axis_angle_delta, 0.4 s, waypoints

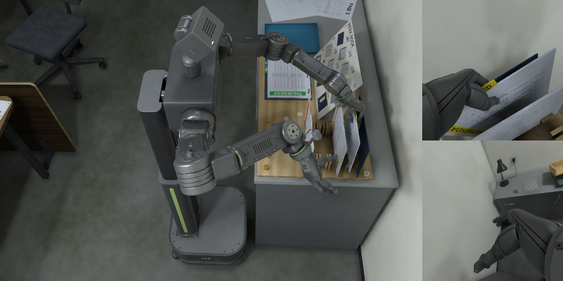R 496 -345 550, 83 20 -53, -4 -91 -41, 81, tips 13 -10 103, 18 89 104, 3 90 105, -11 90 102, -24 88 86. L 671 90 232, -1 -25 -97, -100 2 0, 0, tips 12 -34 104, 17 -44 105, 3 -45 105, -10 -45 102, -24 -44 92. Base. Camera 262 -961 1624, -10 56 -82, 99 7 -8

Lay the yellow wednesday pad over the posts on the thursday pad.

right position: 0.0 0.0 0.0
left position: -0.1 0.0 16.2; rotation: -0.22 0.48 0.85 0.3; gripper: 0.0; thumb: 0.5 -3.3 -2.0; index: -0.1 1.9 -1.0; middle: 0.1 1.1 -0.6; ring: 0.0 0.4 -0.2; little: 0.1 0.3 -0.1
base: 0.0 0.0 0.0
